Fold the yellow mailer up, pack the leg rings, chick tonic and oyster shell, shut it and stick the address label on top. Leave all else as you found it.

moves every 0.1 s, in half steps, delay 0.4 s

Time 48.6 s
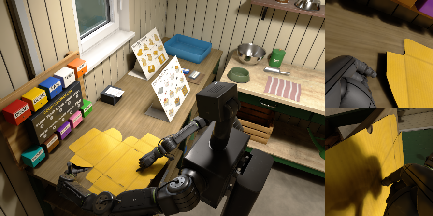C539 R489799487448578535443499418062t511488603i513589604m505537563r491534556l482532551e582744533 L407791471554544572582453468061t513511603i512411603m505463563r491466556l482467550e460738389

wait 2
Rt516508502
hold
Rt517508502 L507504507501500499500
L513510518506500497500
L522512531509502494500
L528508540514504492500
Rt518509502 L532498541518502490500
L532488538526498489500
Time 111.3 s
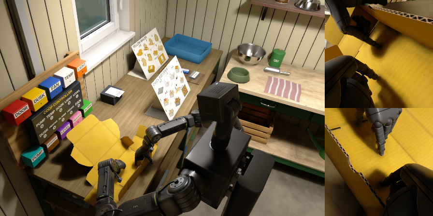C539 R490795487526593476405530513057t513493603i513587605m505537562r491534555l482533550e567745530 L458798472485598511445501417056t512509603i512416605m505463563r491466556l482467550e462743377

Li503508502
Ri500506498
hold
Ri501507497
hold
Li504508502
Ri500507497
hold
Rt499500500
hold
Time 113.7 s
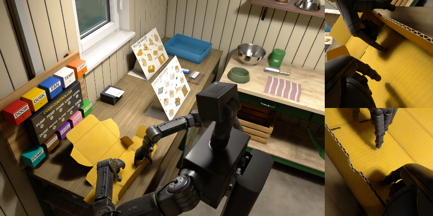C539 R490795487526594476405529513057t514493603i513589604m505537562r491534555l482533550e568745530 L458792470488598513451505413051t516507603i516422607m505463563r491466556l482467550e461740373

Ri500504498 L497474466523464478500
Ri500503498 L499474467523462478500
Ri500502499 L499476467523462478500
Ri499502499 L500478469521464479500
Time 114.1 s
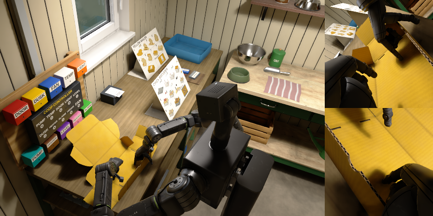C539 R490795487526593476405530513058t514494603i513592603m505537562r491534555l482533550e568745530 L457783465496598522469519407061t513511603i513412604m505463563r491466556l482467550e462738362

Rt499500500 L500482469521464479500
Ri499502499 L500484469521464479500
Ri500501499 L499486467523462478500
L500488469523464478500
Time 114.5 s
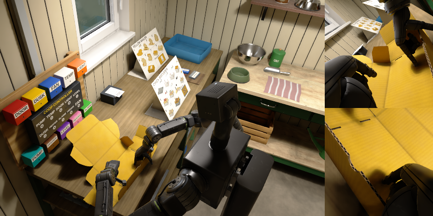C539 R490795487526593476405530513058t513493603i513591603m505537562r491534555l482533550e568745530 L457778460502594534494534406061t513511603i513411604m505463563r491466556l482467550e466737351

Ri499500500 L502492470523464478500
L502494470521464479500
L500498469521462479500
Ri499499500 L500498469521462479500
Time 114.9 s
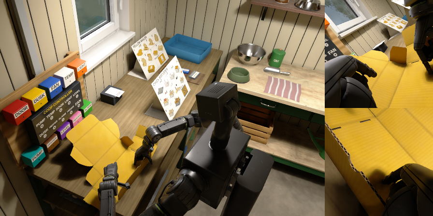C539 R490795487526593476405530513058t513493603i513591603m505537562r491534555l482533550e568745530 L457775455505588547518545413061t513511603i513411604m505463563r491466556l482467550e471737342

L500500469521462479500
Ri500498501 L500502469521462479500
L500502469521462479500
Ri500497501 L499504467523462478500
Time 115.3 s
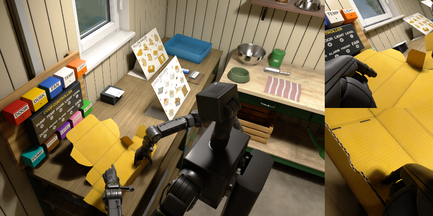C539 R490795487526593476405530513058t513493603i513591603m505537562r491534555l482533550e568745530 L457773450505581559542552425061t513511603i513411604m505463563r491466556l482467550e481743335

Ri500497501 L500504466523462478500
Ri500496501 L500508463521462479500
L500512463521462479500
L500516460521462479500
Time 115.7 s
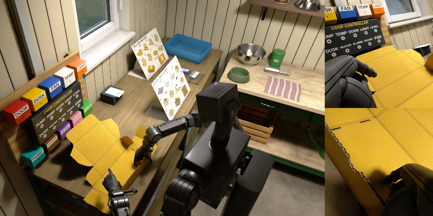C539 R490795487526594476405529513058t513493603i513591603m505537562r491534555l482533550e568745530 L457773445500572569563553444061t513511603i513411604m505463563r491466556l482467550e499754333

Ri500495502 L499520459521462479500
L498522455520462478500
Ri500494502 L498524455520462478500
L499528462520466480500
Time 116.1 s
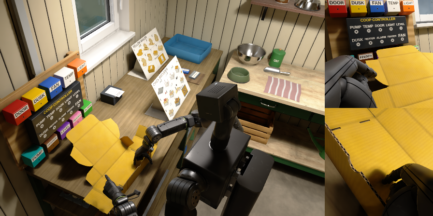C539 R490795487526594476405529513058t513493603i513591603m505537562r491534555l482533550e568745530 L456773439493563577580550466061t513511603i513411604m505463563r491466556l482467550e518763335

Ri500493502 L502530476517470483500
L506528500511480489500
L508524523
Ri499492502 L508516526
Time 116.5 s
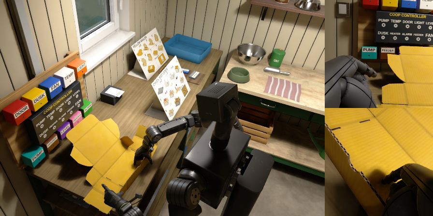C539 R490795487526594476405529513058t513493603i513591603m505537562r491534555l482533550e568745530 L455777431483555582591541491061t513511603i513411604m505463563r491466556l482467550e537767341

Ri499491502
Ri499489503
Ri499488503
Ri499487503
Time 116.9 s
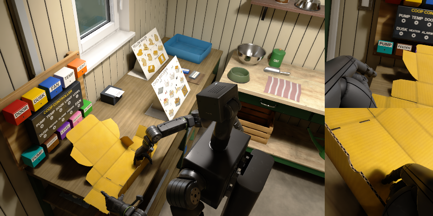C539 R490795487525594476405529513058t513493603i513591603m505537562r491534555l482533550e568745530 L456781430476550583594534507061t513511603i513411604m505463563r491466556l482467550e547770350

Ri500486503
Ri500487503
hold
hold
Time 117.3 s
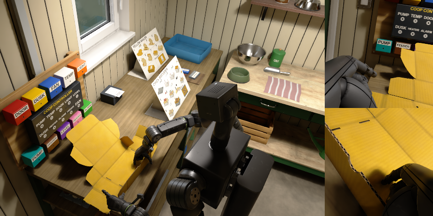C539 R489795487525594476405529513057t513493603i513589603m505537562r491534555l482533550e568745530 L456782432476550583594534507061t513511603i513411604m505463563r491466556l482467550e548771352

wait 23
L480502511500500494500
L462504524499502487500
Ri501491502 L447508538496506479500
L446514548490508470500e404524522
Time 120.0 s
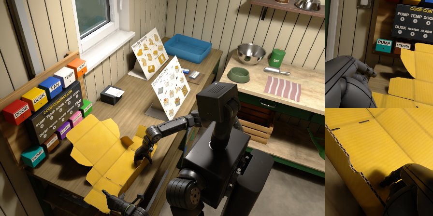C539 R489795487525594476405529513055t513493603i513585605m505537562r491534555l482533550e568745530 L456782432476550583594534507061t513511603i513411604m505463563r491466556l482467550e548771352

L452516556485510467500
L461518563479512467500
L474518571478514472500
L490518575479514476500t500498501
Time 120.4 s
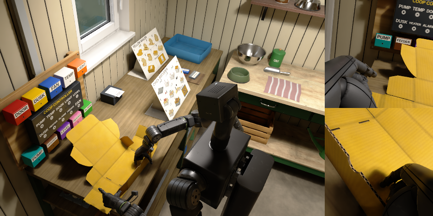C539 R489795487525594476405529513055t513493603i513584605m505537562r491534555l482533550e568745530 L450784436482553583596527505062t513511603i513411604m505463563r491466556l482467550e542773355

L505520574479516479500
L518520572479516481500t500497501
L532520567477518486500
L542520563479518490500e463500531
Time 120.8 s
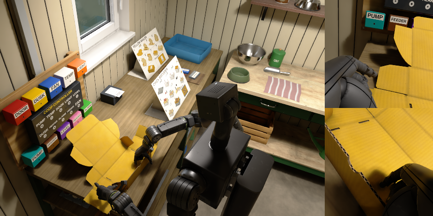C539 R489795487525594476405529513055t513493603i513584605m505537562r491534555l482533550e568745530 L444787447498563577600508495062t513512603i513411604m505463563r491466556l482467550e525777361

L555518550482518490500t502499500e467496510
L562516534486514491500t502500500e484498501
L566512519492510491500t502501500
L564508508496506496500t501503500
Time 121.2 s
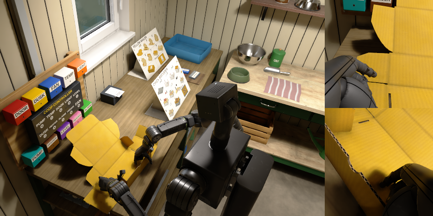C539 R489795487525594476405529513055t513493603i513584605m505537562r491534555l482533550e568745530 L448791458513572568599497485060t512509604i513411604m505463563r491466556l482467550e516778371

L545504500
L524500499t500503499
hold
Lt500504499
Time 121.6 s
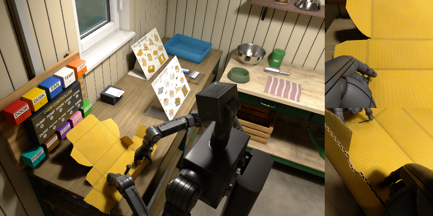C539 R489795487525594476405529513055t513493603i513584605m505537562r491534555l482533550e568745530 L458794464521576561597490478059t513508604i513411604m505463563r491466556l482467550e514778372

hold
L497500500
Rt500500499 L469496497501498501500t500505498
L438492491504494504500t499505498
L418484474511488509500t499504498
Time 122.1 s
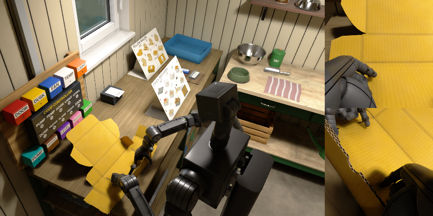C539 R489795487525594476405529513055t513493603i513583605m505537562r491534555l482533550e568745530 L462794464522576561597490477058t513508604i513411604m505463563r491466556l482467550e517778371

L418478454517482511500
Rt500500501i500492501 L434476433521480513500t500501500
L451474422523482511500t501498501
L467476423517496500500
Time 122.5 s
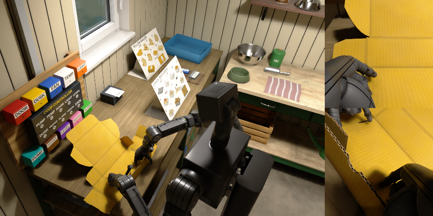C539 R490795487525594476405529513055t514493602i513583605m505537562r491534555l482533550e568745530 L456793463520576562597491479062t513512603i513411604m505463563r491466556l482467550e515778372

Rt500502500 L476480433507514487500t500497501
L481482443502528476500
L482484450499536470500
L473490462500536469500
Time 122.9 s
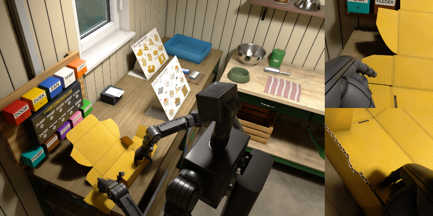C539 R489795487525594476405529513056t515492603i513583605m505537562r491534555l482533550e568745530 L445789453509569572599500488063t513513602i513411604m505463563r491466556l482467550e514777365

L462498476502536467500
L445512495506534466500
L431522512509532463500
L422530526512528463500
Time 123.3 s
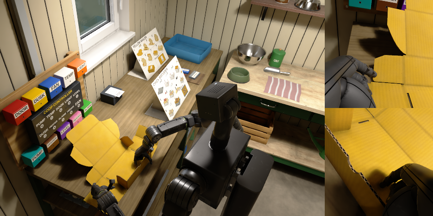C539 R489795487525594476405529513054t515493602i513583605m505537562r491534555l482533550e568745530 L442787443528565570596487473061t513511603i513411604m505463563r491466556l482467550e504770353

L426532536513526465500
L456524549509518475500
L491512557506512486500
Rt501500500 L524484541499504499500
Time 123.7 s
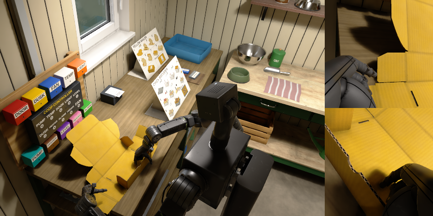C539 R489795487525594476405529513054t515493602i513583605m505537562r491534555l482533550e568745530 L433789442554554564584470455061t513510603i513411604m505463563r491466556l482467550e489763354

L542460520496498504500
L554446506490494510500
L564444508489494511500
L565450523486494511500
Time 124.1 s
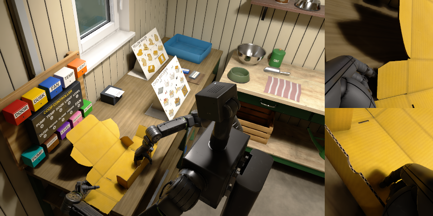C539 R489795487525594476405529513054t515493602i513583605m505537562r491534555l482533550e568745530 L427792450568542560573461444061t513510603i513411604m505463563r491466556l482467550e478760370

L563456539484494513500
L558470556484490513500
Rt499500501 L553482565487486515500
L548500571491480520500
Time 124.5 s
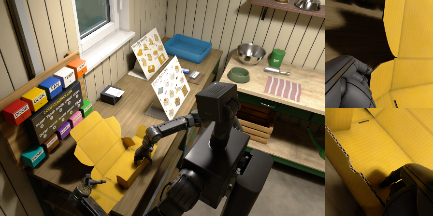C539 R489795487525594476405529513054t516493602i513583605m505537562r491534555l482533550e568745530 L435784452564549559577462448061t513510603i513411604m505463563r491466556l482467550e481762364

Rt499501500 L545516571496476524500
L538534567500480525500
L529546564503488523500i501502501
Rt501500500 L515556555501496518500
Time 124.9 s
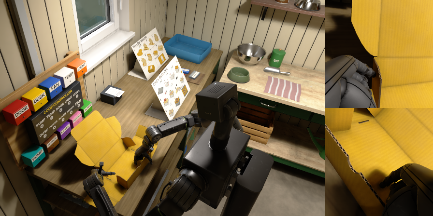C539 R489795487525594476405529513056t516492603i513583605m505537562r491534555l482533550e568745530 L444779461555559558583465457061t513510603i512410604m505463563r491466556l482467550e482762364

Rt500500501 L504556544500502514500
Rt499500500 L498540527
Rt499501500
hold
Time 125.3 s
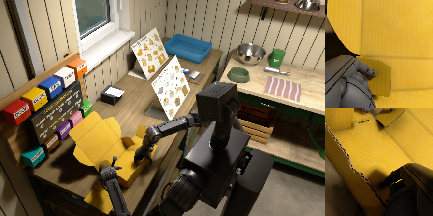C539 R489795487525594476405529513054t516493602i513583605m505537562r491534555l482533550e568745530 L450785472540566563591476467061t513510603i513411604m505463563r491466556l482467550e488768370

Rt500501500 Li499499500
L500502500
Rt499500500 L501498499
L503476483500498494500
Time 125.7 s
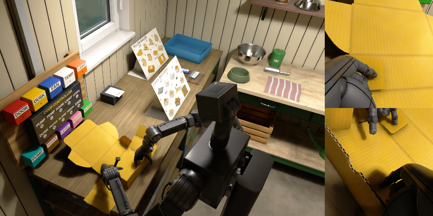C539 R489795487525594476405529513054t516493602i513582605m505537562r491534555l482533550e568745530 L450791477538568563592481466060t513510603i514412604m505463563r491466556l482467550e490770375

L504454468501498490500
L496440450500500483500i499498499
L483442440499506479500
L471454436499516476500
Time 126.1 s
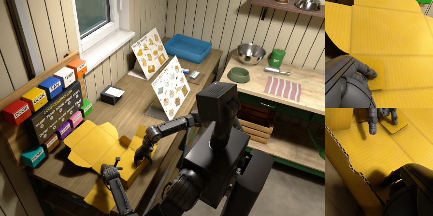C539 R489795487525594476405529513054t516493602i513582605m505537562r491534555l482533550e568745530 L450791477538568563592481466060t513510603i513412604m505463563r491466556l482467550e490770375

L462466433500524475500i500498499
L461480437504522479500
L464490443507518484500
L476498462
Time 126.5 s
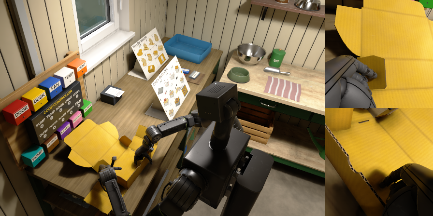C539 R489795487525594476405529513054t516493602i513582605m505537562r491534555l482533550e568745530 L449782468544565562590472465060t513510603i512413604m505463563r491466556l482467550e487767370

hold
hold
hold
hold
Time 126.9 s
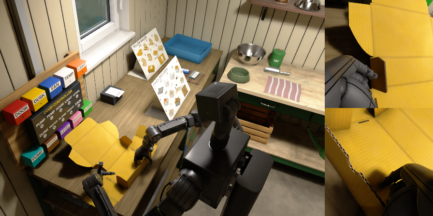C539 R489795487525594476405529513054t516493602i513582605m505537562r491534555l482533550e568745530 L443779458559557558581463454059t513510603i512414605m505463563r491466556l482467550e481762364

hold
hold
L503500500
hold
hold
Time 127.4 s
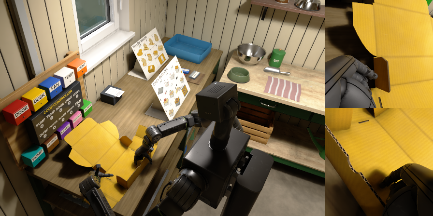C539 R489795487525594476405529513054t516493602i513582605m505537562r491534555l482533550e568745530 L442779456560556557580463453059t513510603i512415605m505463563r491466556l482467550e481761362

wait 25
Lt500497501i501501500
L500486497t500496502i500502501
L499470496
L493462501507498499500
L489466508514494497500
L483490523527488493500
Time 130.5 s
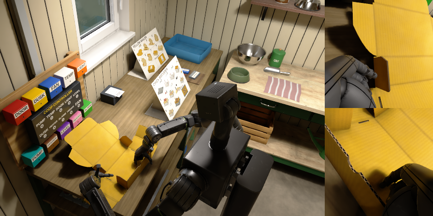C539 R489795487525594476405529513054t516493602i513582605m505537562r491534555l482533550e568745530 L442779456560556557580463453059t513510603i513414605m505463563r491466556l482467550e481761362

L479512535537484492500
L476530544542482492500
L476536546545480492500
L474536548545480492500
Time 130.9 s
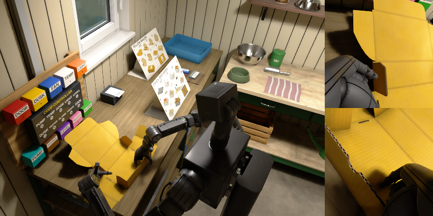C539 R489795487525594476405529513054t516493602i513582605m505537562r491534555l482533550e568745530 L441774457559554560580464453055t513506604i512415605m505463563r491466556l482467550e480760362

L477538548544480490500
L484538541540480492500
L496534530533482493500
Rt500501500 L515522510523488497500
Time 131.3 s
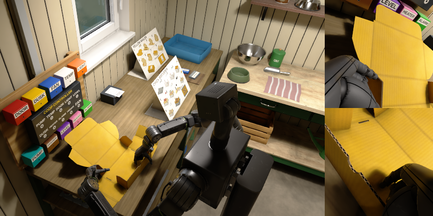C539 R489795487525594476405529513054t516493602i513582605m505537562r491534555l482533550e568745530 L437776463555536575583471453055t513506604i512415605m505463563r491466556l482467550e486766368

L530508493514494503500
L538496482508496509500
Ri501493502 L541490479507498510500
L543490478506498511500
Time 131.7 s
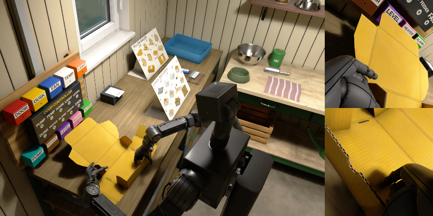C539 R489795487525594476405529513054t516493602i513582605m505537562r491534555l482533550e568745530 L433782471548514587587477456055t513506604i512415605m505463563r491466556l482467550e492771377

L544492479506500511500i499502500
L545494478506500509500i498503501
L545498478504500504500
Ri500494501 L543502478503498503500i497503501
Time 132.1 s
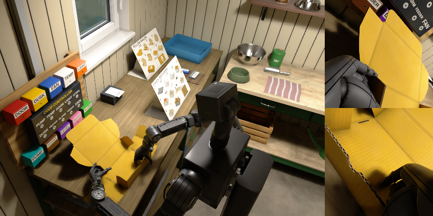C539 R489795487525594476405529513054t516493602i513582605m505537562r491534555l482533550e568745530 L438782469545509589589483457055t513506604i514414605m505463563r491466556l482467550e499774376

Ri500495501 L543506478501498504500i497504501
L541512479504498507500
L540518480506498511500i496502500
Rt499500500i500496500 L534520483506498511500
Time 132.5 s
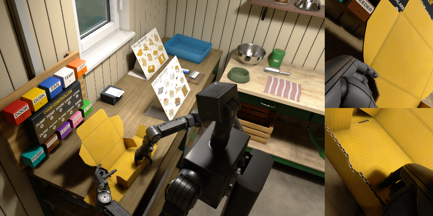C539 R489795487525594476405529513054t516493602i513582606m505537562r491534555l482533550e568745530 L445780465543509590590490457055t513506605i515414605m505463563r491466556l482467550e507776371

L527518487506498511500
hold
Ri500496501 Li496500499
Ri500495501 Lt496502499
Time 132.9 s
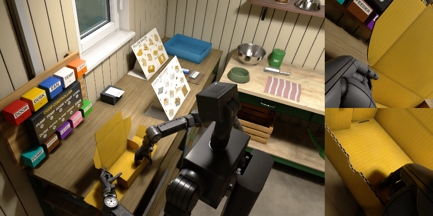C539 R490795487525594476405529513054t516493602i513582606m505537562r491534555l482533550e568745530 L452782462541509591591495459053t513506604i514417606m505463563r491466556l482467550e514777368

Lt495503499
Ri500494501 Lt494504499i496499499
Lt493505498i496499498
Ri500493502 Lt492505498i495498498
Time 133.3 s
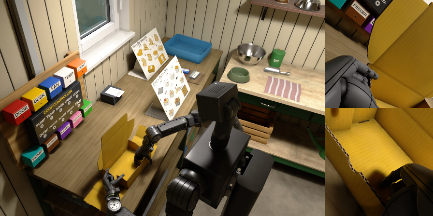C539 R490795487525594476405529513054t516493602i513583605m505537562r491534555l482533550e568745530 L455783460540509591592501460052t516504605i513416606m505463563r491466556l482467550e519778368

L504508499t492505498i496498498
Lt491506498i495497497
L504508499t491506498i496497497
Lt490506498i495496497
Ri500494501 Li495496497
Ri500495501 Lt490505497i496495496
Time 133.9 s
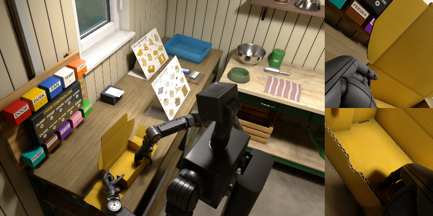C539 R490795487525594476405529513054t516493602i513582606m505537562r491534555l482533550e568745530 L455783460540509591592501460051t516504605i513416605m505463563r491466556l482467550e519778368

Lt490506497
Ri500496500 Lt489507497
hold
Ri500496500 Li495494498
Lt488507497i495497500
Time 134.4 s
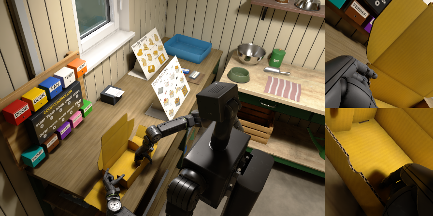C539 R490795487525594476405529513054t516493602i513582606m505537562r491534555l482533550e568745530 L455783460540509591592501460052t515504605i512415605m505463563r491466556l482467550e519778368

Ri500495501 Li495496499
Ri500494502 Li496501500
Ri500493502 Lt490505497i497499499
Ri500492502 Lt496496500i500504501m500500499r500500499l500500499
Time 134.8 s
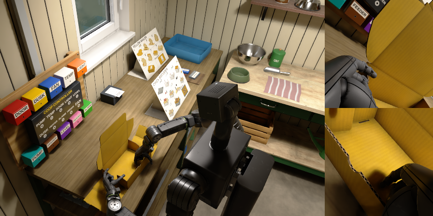C539 R490795487525594476405529513055t516493602i513583605m505537562r491534555l482533550e568745530 L455783460540509591592501460055t514506605i513412603m505463563r491466556l482467550e519778367

Lt498490501i500509502m500500497r500500497l500500498
Lt498493501i500508502
Lt497498501i499502501m500500497l501500498
Ri500494501 Lt496501500i499497499m500500497r500500498l501500498
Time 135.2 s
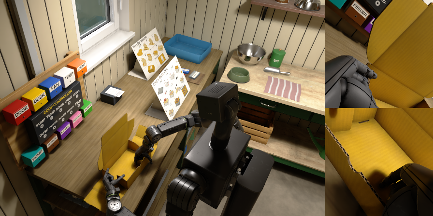C539 R490795487525594476405529513054t515493602i513582606m505537562r491534555l482533550e568745530 L455783460540509591592501460054t514505605i512414605m505463563r491466556l482467550e519778367

Lt495502500i498496499r500500498
Lt495499500i498498500l500499499
Lt495500499i498497499r500499499l500499499
Lt495498500i498500500
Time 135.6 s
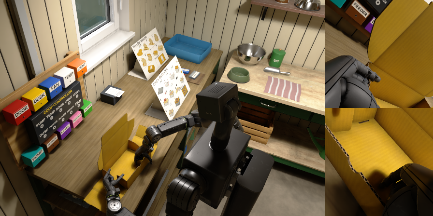C539 R490795487525594476405529513054t516493602i513582606m505537562r491534555l482533550e568745530 L455783460540509591591501460046t517501606i514422607m505463559r492466553l482467548e519778367

Ri500494501 Lt495495500i498501500m500500499r500499499
R504498499 L501506501t495493500i498503501m500500498r500499498l500499499
R504482499e493486507 L501508501l500500498
R503448497e486456523 L503510503i499503500m500500498r500500498l500500498
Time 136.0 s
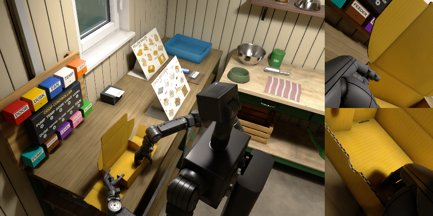C539 R490795487525594476405529513054t515493602i513582606m505537562r491534555l482533550e568745530 L455783460540509591592501460046t518501606i514421607m505463557r492466551l482466546e519778367

R503412497t499498501i500506499e479422538 L503510503t495496500m500500498r500499498l500500498
R497392494500500506500t498497501i500511498e478408541
R490392493500498511500t498497501i500510498e484428530
R476408490501496524500i500506498e491460514 Lt494496500m500499499r500499499l500499499
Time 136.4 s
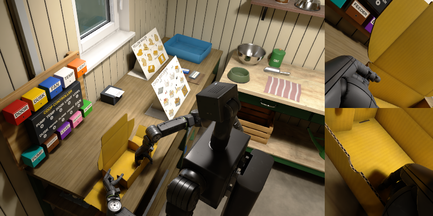C539 R490793487527593476406530513051t515493602i513577606m505537562r491534555l482533550e567744530 L455784460540509591592501460041t518497606i514423607m505463556r492465550l482466545e519778367

R462426487503496534500e499490504
R453442484503496542500e499502499
R448448481504496547500
R446452483504494550500
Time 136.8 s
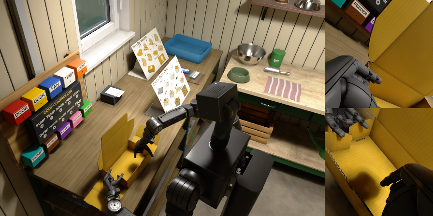C539 R489776486523594476404526512060t513490603i513588604m505537562r491534555l482533550e564731536 L455784460540509591592501460039t519496606i515427608m505463554r492464548l482466543e519778368

R446452483504494550500
R446454483504494550500
R448454484505496548500
R442460493503496542500
